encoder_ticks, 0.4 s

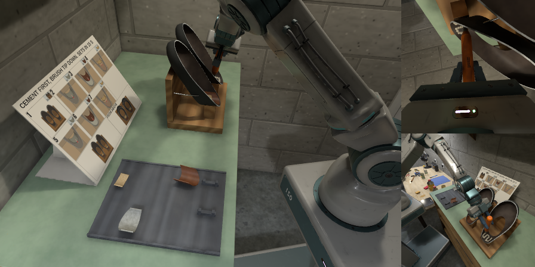R joints 25 46 -59 104 63 12 -6, 233 -618 212, -12 -71 -69, 94 -31 16, 25. Torso joints 554. Camera 501 311 665, -17 -73 -66, -98 19 4
2337,2576,1380,3235,2762,2187,1980,25,554

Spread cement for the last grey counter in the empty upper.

2339,2580,1364,3220,2751,2211,1991,0,554
